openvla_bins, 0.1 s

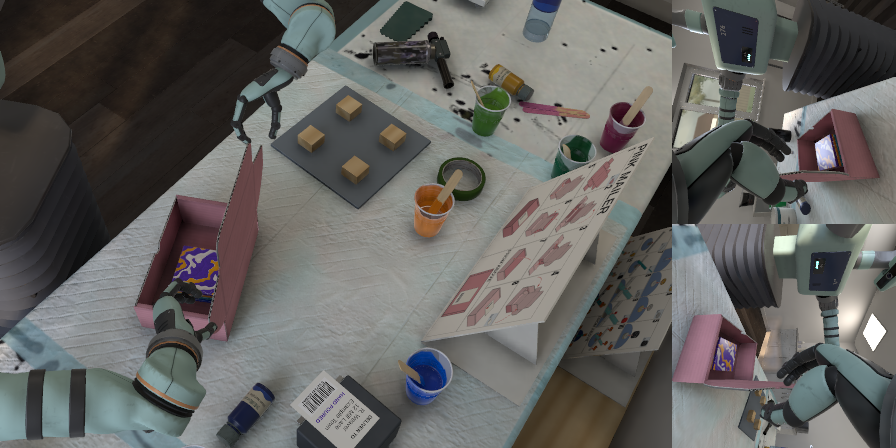R -187 122 944, 39 0 92, -57 -78 24, 36, tips 13 15 105, 18 63 105, 3 63 105. L -131 -151 1165, 0 92 39, 88 -19 44, 36, tips 13 -15 104, 17 -63 105, 4 -63 105. Base. Camera 1089, 5 -57 -82

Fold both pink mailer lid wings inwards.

127 129 130 122 116 122 114 128 128 128 128 128 128 128 128 128 128 128 128 128 128 129 113 128 128 128 128 128 128 128 128 128 128 128 128
